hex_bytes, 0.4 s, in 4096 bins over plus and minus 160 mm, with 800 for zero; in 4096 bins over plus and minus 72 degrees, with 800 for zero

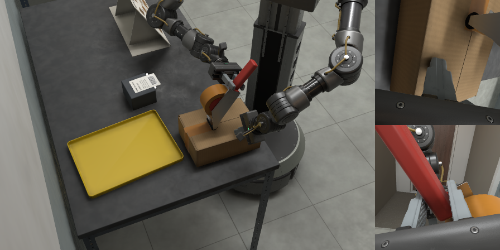R 151 1109 1100, 39 -9 -92, -88 -34 -34, 29. L 162 1278 1035, -43 79 44, -27 -58 77, 0. Base. Camera 1397, -1 77 64, 100 2 0

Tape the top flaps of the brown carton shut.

9024C4835800800800FFF7F47FB808800800800FF6800800800
